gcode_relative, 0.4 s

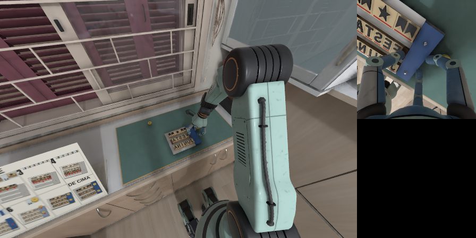R 418 -93 45, 0 24 -97, 2 -97 -24, 46, tips 0 -37 147, 20 20 144, -20 20 144. Base. Camera 49 179 685, 60 -26 -75, -40 -92 0

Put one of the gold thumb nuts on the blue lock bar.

G91 G1 X0.4 Y-0.8 Z-5.2 A8.3 B-0.3 C0.0 S43.4
M100 (thumb) 0.0 1.3 -0.1
M100 (index) 0.6 -1.6 0.1
M100 (middle) 0.2 -1.6 0.1
